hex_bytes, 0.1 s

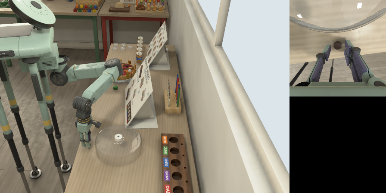R -288 1012 1039, 0 100 0, -19 0 -98, 38. Base. Camera 1045, 1 57 82, 100 -2 0

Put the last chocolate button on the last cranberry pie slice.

806803825800800800AEE800800800
